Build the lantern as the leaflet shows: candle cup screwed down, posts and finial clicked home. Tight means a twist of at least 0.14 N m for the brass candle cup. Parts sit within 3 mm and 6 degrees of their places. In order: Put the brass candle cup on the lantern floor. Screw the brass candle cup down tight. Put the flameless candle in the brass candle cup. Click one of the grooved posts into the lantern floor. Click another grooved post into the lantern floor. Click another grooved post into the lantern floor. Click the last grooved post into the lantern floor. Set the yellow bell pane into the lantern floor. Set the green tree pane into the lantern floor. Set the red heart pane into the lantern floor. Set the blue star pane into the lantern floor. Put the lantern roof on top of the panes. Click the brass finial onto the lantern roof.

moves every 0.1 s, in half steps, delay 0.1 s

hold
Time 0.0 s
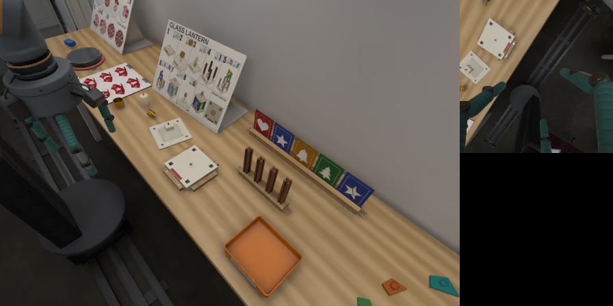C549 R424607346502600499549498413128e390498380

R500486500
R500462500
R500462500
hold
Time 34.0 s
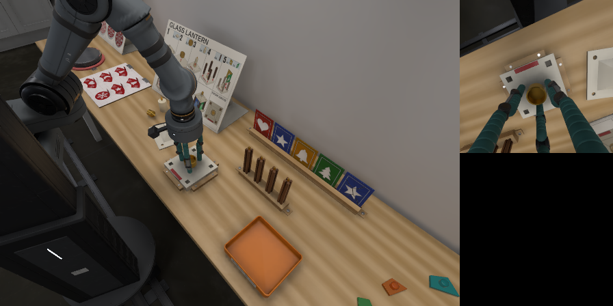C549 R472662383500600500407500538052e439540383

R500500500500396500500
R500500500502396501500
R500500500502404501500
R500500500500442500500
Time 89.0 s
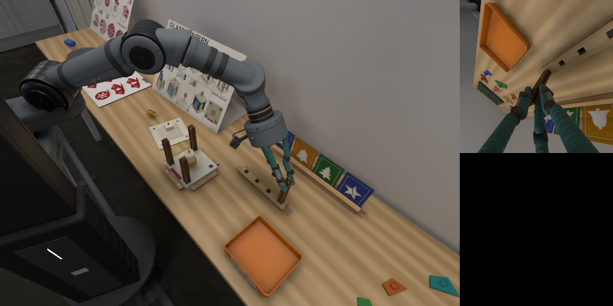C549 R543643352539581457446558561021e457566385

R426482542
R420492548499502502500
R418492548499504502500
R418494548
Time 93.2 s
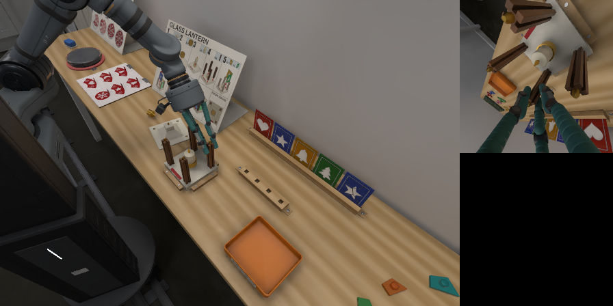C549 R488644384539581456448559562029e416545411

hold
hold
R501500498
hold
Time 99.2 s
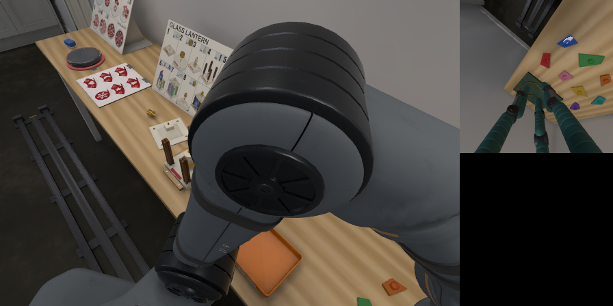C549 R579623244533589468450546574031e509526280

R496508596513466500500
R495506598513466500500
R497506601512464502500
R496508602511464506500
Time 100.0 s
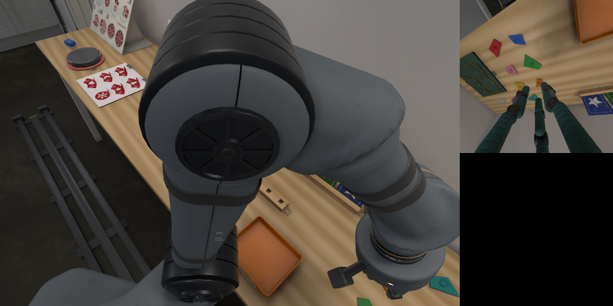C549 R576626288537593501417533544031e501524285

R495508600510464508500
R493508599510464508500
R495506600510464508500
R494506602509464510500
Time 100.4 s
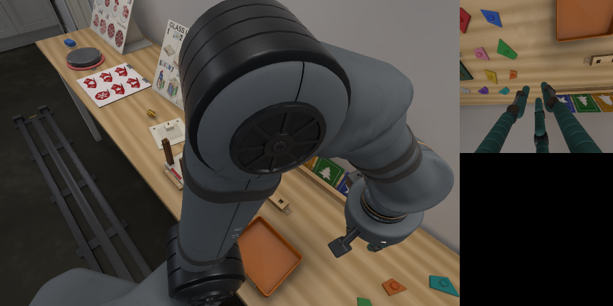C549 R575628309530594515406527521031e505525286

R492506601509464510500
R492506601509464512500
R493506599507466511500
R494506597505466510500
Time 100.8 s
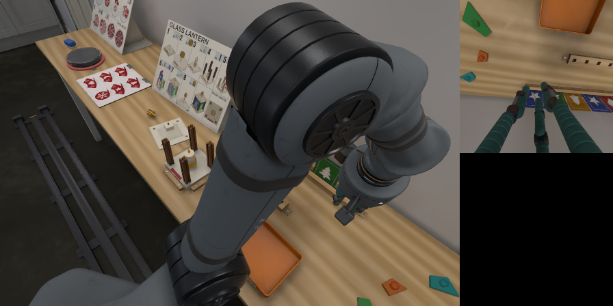C549 R573629331517595526402518496031e514527291

R493506599505464510500
R493506599504464512500
R494506597504464512500
R493506599505464510500
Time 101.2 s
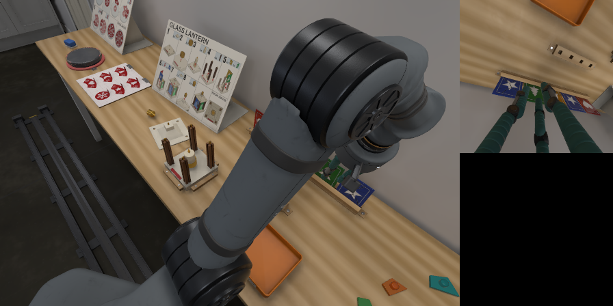C549 R571631353501596529405510471031e525533301

R491506599505466510500
R492506597505466510500
R495506587503468510500
R498506580503472510500
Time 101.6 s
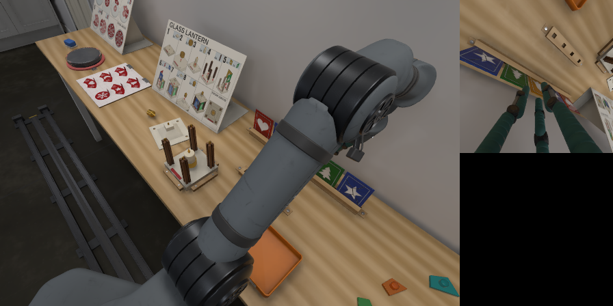C549 R569632373485595528416503447031e535545314

R496506566504478508500
R497504544505486504500
R500502523504492501500
R500500511
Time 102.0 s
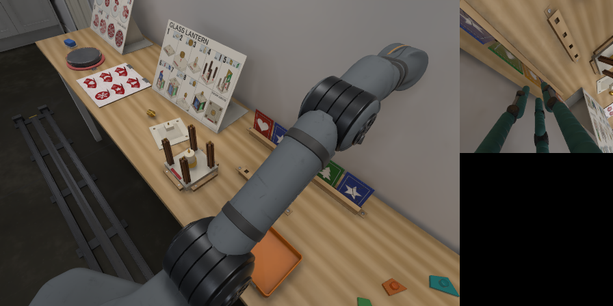C549 R567633385477594527424500435031e542561324

R501500504502498501500
hold
R502500501
hold
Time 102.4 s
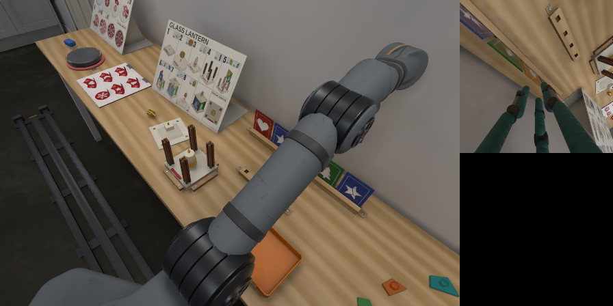C549 R567633386476593527425500434031e543564326

hold
R491520507
R483542513
R481552517
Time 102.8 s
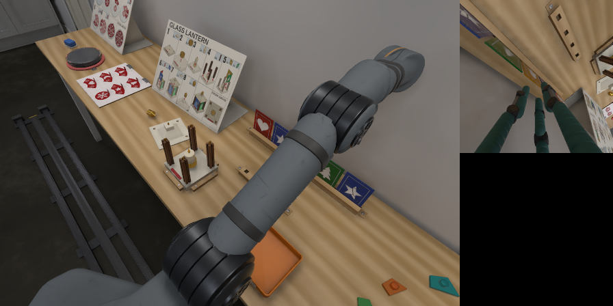C549 R566636387476593527425500434031e542564326

R487550514
R493538508
R496524505500500500469
R497512503
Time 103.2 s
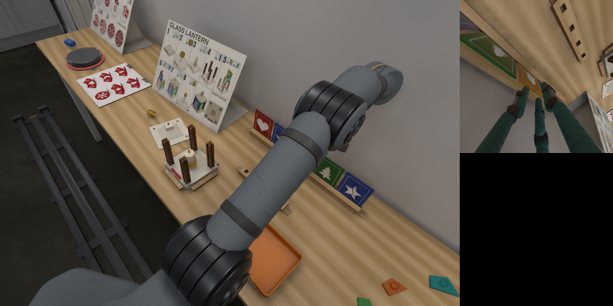C549 R564646390476593527425500434031e541566328

R499504502
hold
hold
hold
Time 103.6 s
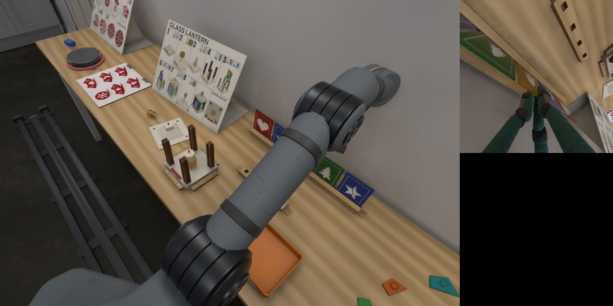C549 R563647390476593527425500434009e541566329

hold
hold
hold
R500468500
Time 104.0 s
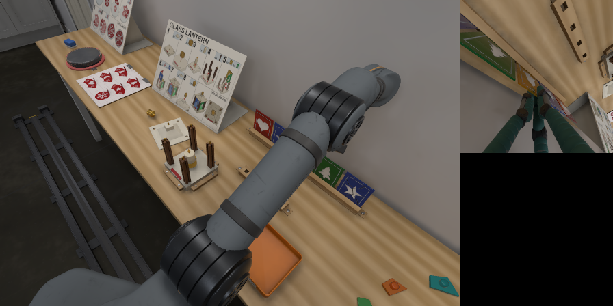C549 R563647390476593527425500434007e541566329

R494440498
R466434488
R434444481
R412452491
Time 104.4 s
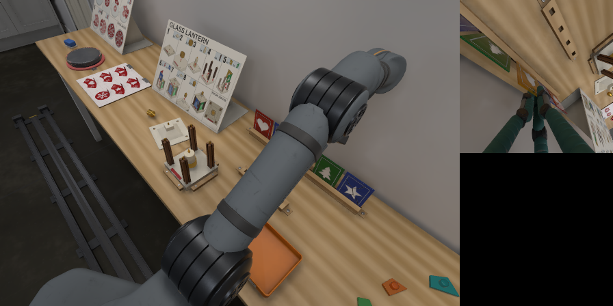C549 R559635389476593528425501434007e538559327

R404460502
R402466508497500501500
R404466509
R404466509
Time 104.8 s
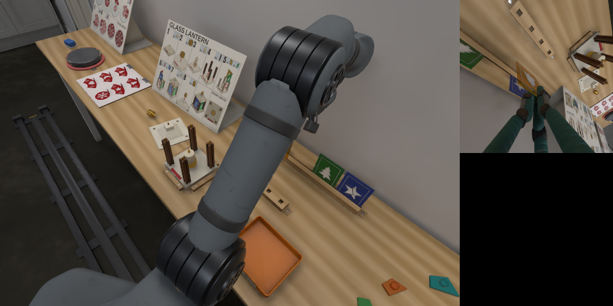C549 R538627389477593528425501434007e523543323

R402466508
R402466508
R404464509
R406464509
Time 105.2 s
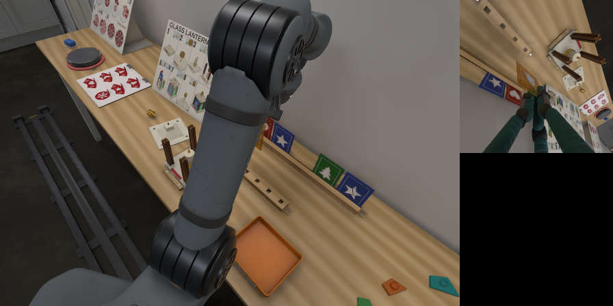C549 R516619391477593528425501434007e509535320

R406466509
R404466509
R404466509
R411474507
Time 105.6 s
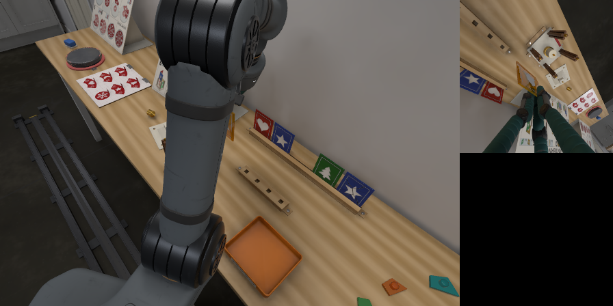C549 R495611392476593527425500434007e496530318

R421482506499502502500
R454496505
R485508501500500500500
R502510501
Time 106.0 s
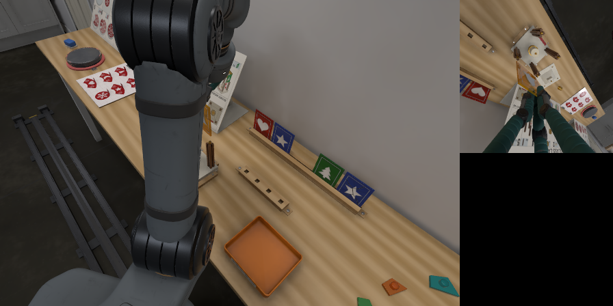C549 R481609393477593527424500435007e487528317

R502506501
hold
R500502500
hold
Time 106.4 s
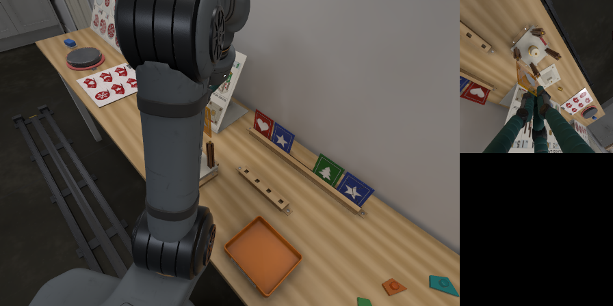C549 R481610394476593527424500435007e487528317

hold
hold
R492500499
R484500498500498500500
R487502500
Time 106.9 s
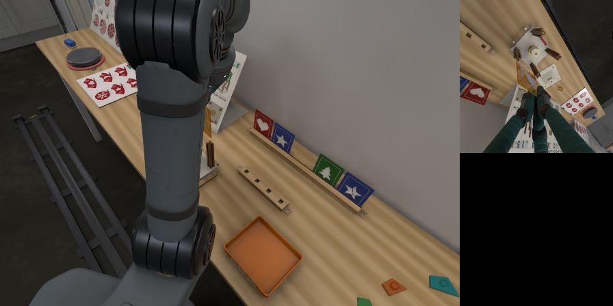C549 R481610394476593528424500435007e487528317

R496504501
hold
hold
R500500500
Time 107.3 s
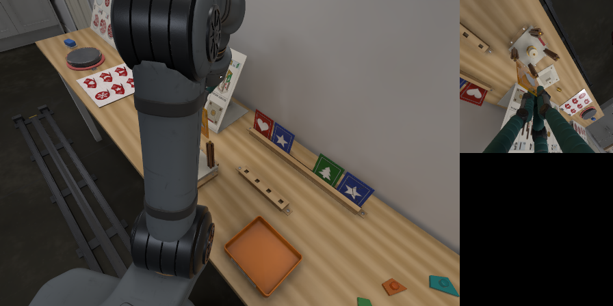C549 R479611394476593527425500434007e486528317

hold
hold
R500506500
R497514501
R497516501
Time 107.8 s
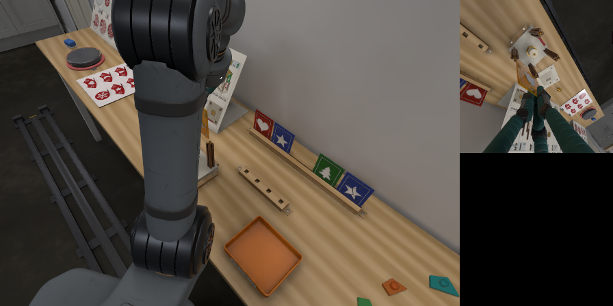C549 R479612394476593527425500434007e486528317

R498516499e493502508
R501516498
R501516498498502499500
hold
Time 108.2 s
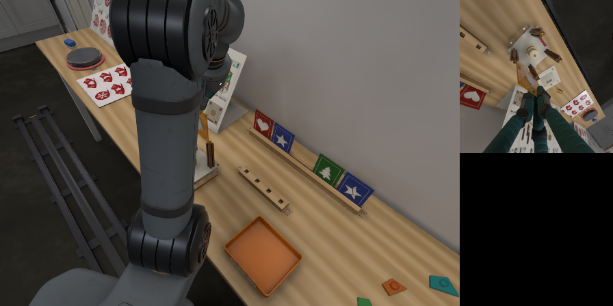C549 R479616394476593527425500434007e486529319

R500502500500500500500
hold
hold
R500524500
R500552500
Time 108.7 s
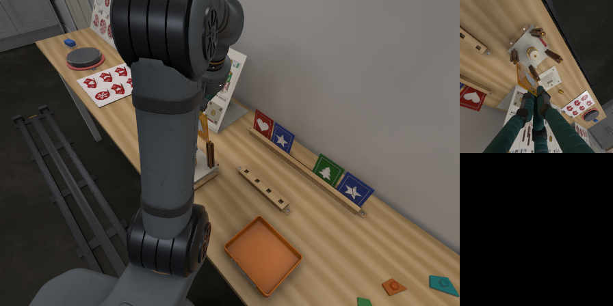C549 R479617394476593527424500435007e486529319

R500568500
R501572498
R501568498
R501562498
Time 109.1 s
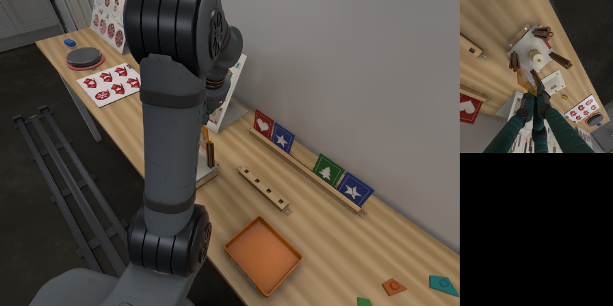C549 R479630394476593527425499434007e487531324

R503548499
R503534499
R501522498
R501514498
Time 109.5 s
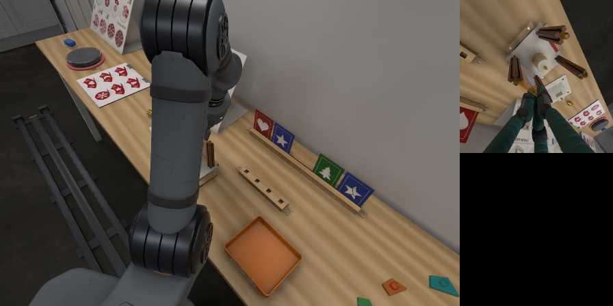C549 R479642394476593527425499434007e489535330

hold
hold
R501502498498500499511
R500500500
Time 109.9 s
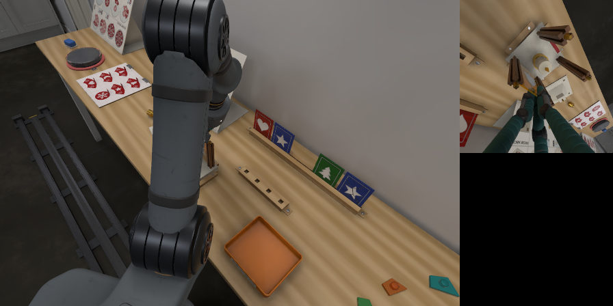C549 R479643394476593527424500434007e489535330

hold
R500498500
hold
hold
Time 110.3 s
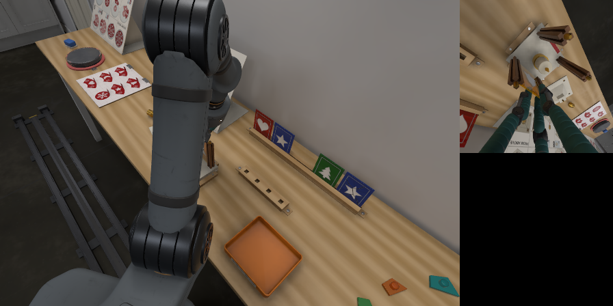C549 R479643394476593527424499434018e489535331

hold
hold
R501466498500500500512
R508436494
R534438487
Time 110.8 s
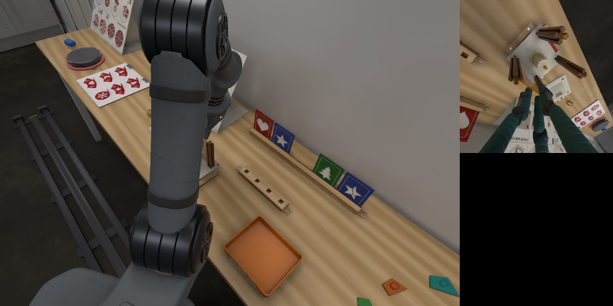C549 R479638394476593527424500434020e488534329

R564458482
R589480480
R601496478
R602504474
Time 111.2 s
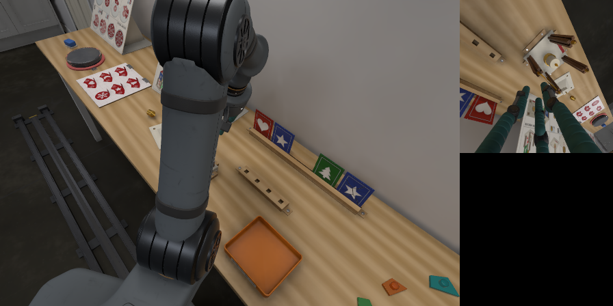C549 R495630389476593527424500435030e494532322

R604504475
R605504477
R603504477
R602504476
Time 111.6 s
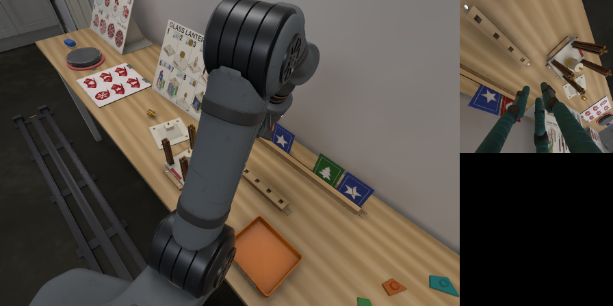C549 R518631384476593526424499434030e508534320

R602502474502500501500
R604504475
R606504476501500498500
R603504477
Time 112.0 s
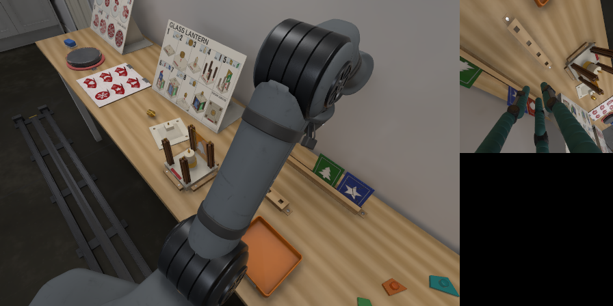C549 R541632379476593527425499434030e522539318

R601504478
R602504476
R603504477
R599504477
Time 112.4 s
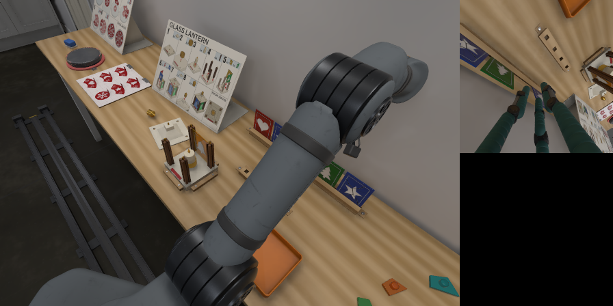C549 R563632373476593526425499434030e537548316

R592504479503500499500
R570502486
R542502494
R520500498
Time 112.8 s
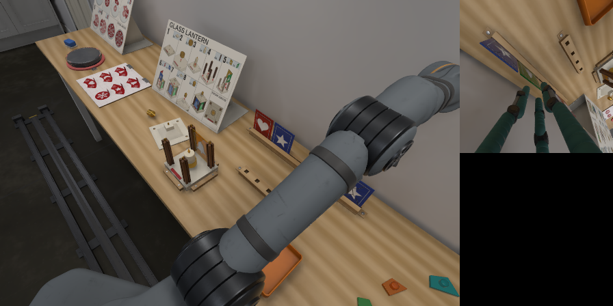C549 R581633369476593527425500434030e550562315

hold
R502500501
hold
hold
hold
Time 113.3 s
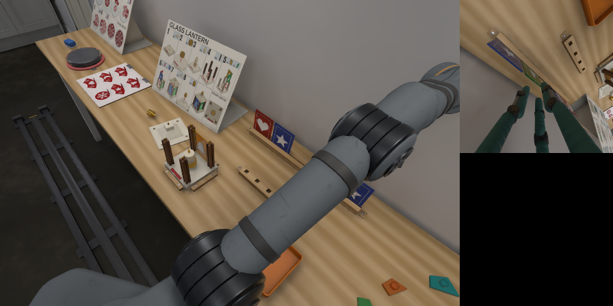C549 R583633369476593527425500434030e552566314

hold
hold
R499500502
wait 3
R491520507500498500500
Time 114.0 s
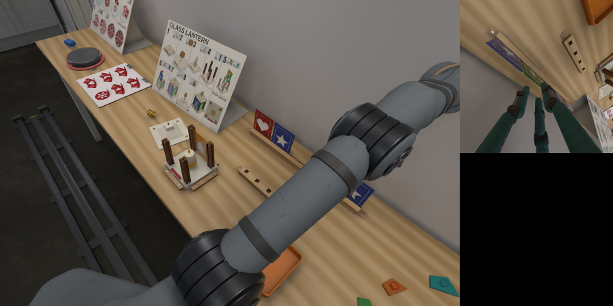C549 R583633369477593527425500434030e552566315

R483540513
R482550515
R488548511
R493538508
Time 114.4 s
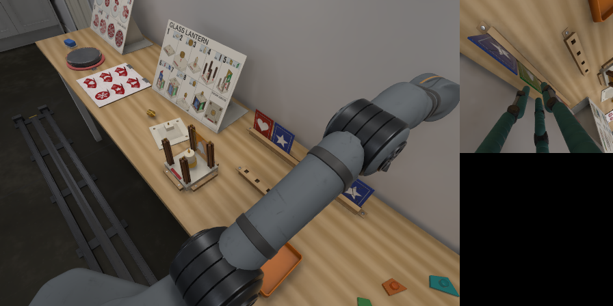C549 R579642372476593527426500433030e551565316

R496524505500500500470
R499512504
R499504502
hold
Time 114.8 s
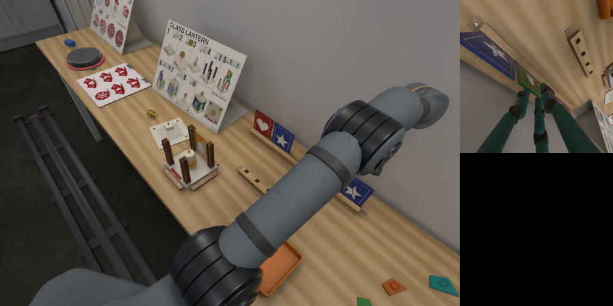C549 R578646373476593527425500433023e551567318

hold
hold
hold
hold
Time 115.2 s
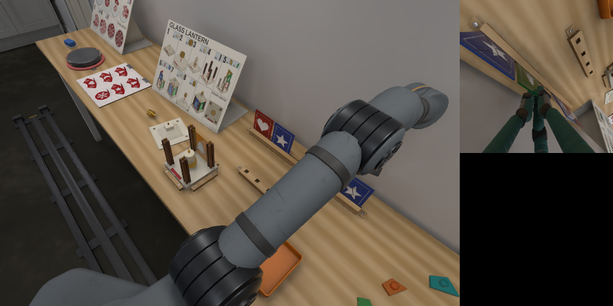C549 R578646373476593527425500433008e551566318

hold
R501468498
R495440496
R470438488500506500500
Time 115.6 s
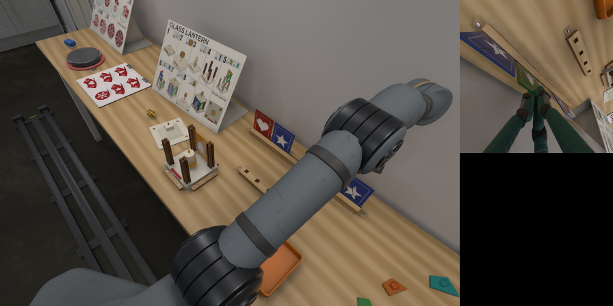C549 R579642373476593527425500434007e550565317

R445450483500514500500
R430462488498524499500
R424472499497532501500
R422480505497536503500
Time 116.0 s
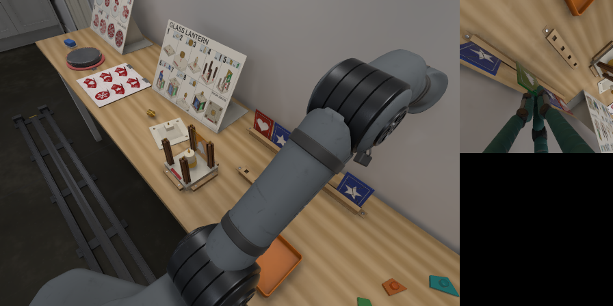C549 R566632371481593531417502445007e540548312

R427480504497536503500
R431480503497534501500
R433480504497534501500
R427478504499536502500
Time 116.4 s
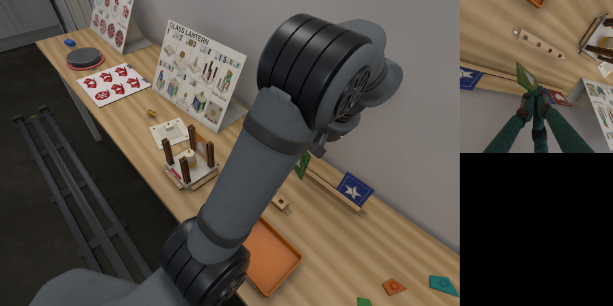C549 R551627372490593535405501470007e522535309

R420476506499536502500
R420476506498534499500
R422478505497534501500
R424480505499536502500
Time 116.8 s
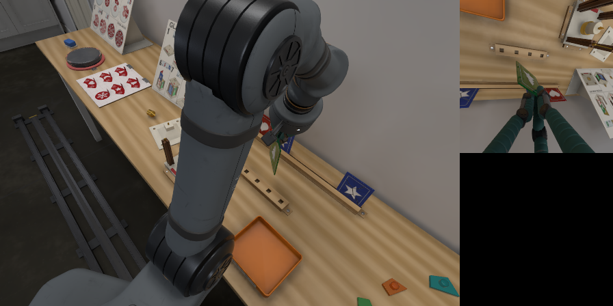C549 R533622373499593537400501497007e503527306

R427478504497536501500
R420476504498536499500
R415476506498536499500
R421478506497536501500
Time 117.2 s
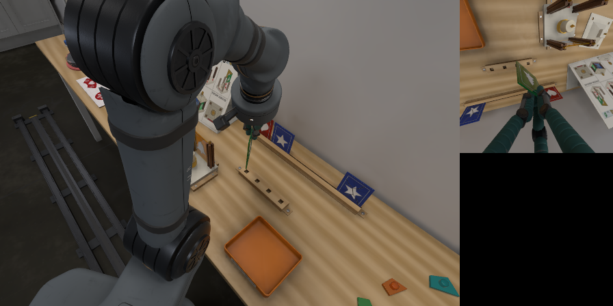C549 R516617374509593536403500525007e485524302

R430480505499538502500
R435482505500538500500
R431480503498536499500
R427478504498536499500
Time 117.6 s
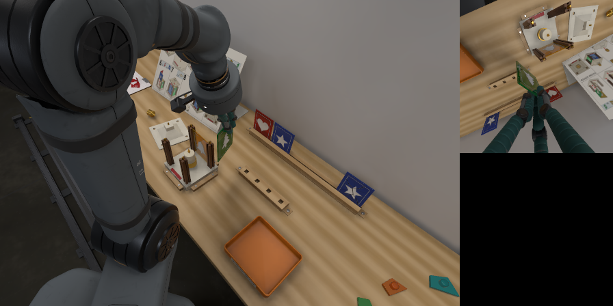C549 R500613374518593532414500551007e469524300

R426480506500538500500
R430486505500534500500
R439492504500530500500
R463502502500518500500
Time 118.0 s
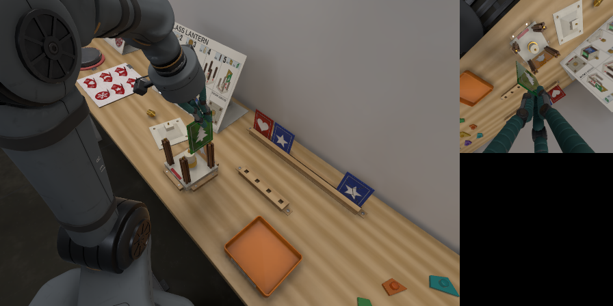C549 R485609375526593525430500571007e457524301

R487510500500506500500
R500512500
R502508501
R500504500
